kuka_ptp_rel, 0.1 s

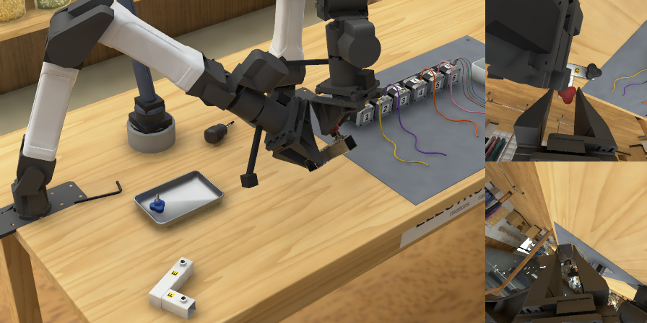R joints 60 19 108 -1 91 -59, 353 133 95, 41 70 -59, -69 -18 -70, 25. L joints 21 3 93 70 95 35, 343 179 155, 25 0 -97, -24 97 -6, 40. Camera 1216 -700 986, -63 49 -60, 60 80 2

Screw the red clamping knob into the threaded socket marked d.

R: GRIP(14.6)
L: PTP_REL {A1 -3.76, A2 -4.99, A3 6.44, A4 -5.60, A5 -5.52, A6 7.39}
L: GRIP(42.6)
